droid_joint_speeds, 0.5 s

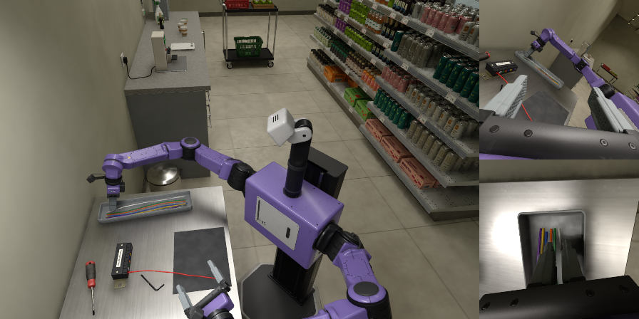R joints 115 86 72 76 67 96 -15, 501 -610 37, 30 5 -95, -39 -91 -17, 14. L joints 129 36 50 83 56 -84 129, 513 30 271, -26 -96 -7, -89 21 40, 94. Torso joints 619. Base. Camera 741 411 1044, -55 -55 -63, -71 70 2

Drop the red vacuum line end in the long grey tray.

[0.19, -0.02, 0.09, 0.30, -0.19, 0.32, 0.26, 0.85, 0.00, 0.00, 0.00, -0.01, 0.00, 0.00, 0.00, 0.00, 0.000, 0.000, 0.000, 0.000]
